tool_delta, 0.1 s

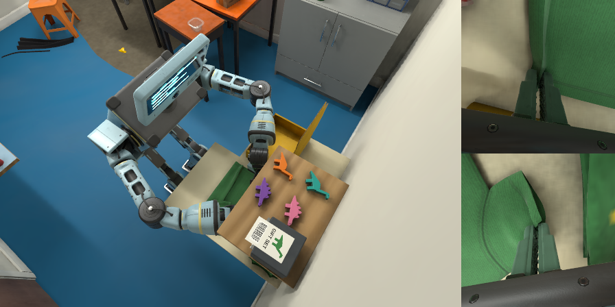R 27 1148 217, 13 99 -9, 79 -15 -60, 4. L 107 1158 462, 10 99 -9, -80 13 59, 6. Base. Camera 1936, -3 89 46, 100 3 0

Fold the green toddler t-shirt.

R500494480490500500497 L501502495509500500495 B500500500
